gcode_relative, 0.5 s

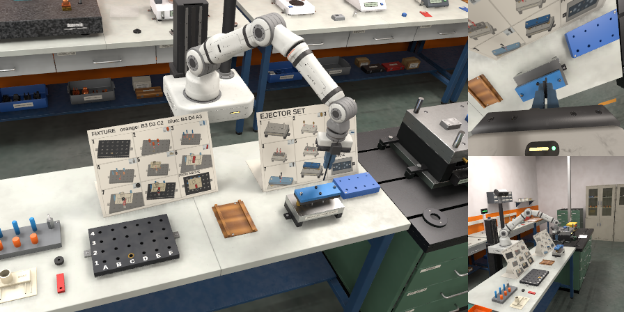R 670 266 193, 0 0 -100, 33 94 0, 4. Base. Camera 1633 -515 1150, -71 31 -63, 34 94 8

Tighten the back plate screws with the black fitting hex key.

G91 G1 X2.1 Y-21.9 Z-8.8 A0.3 B0.0 C0.0 S0.0
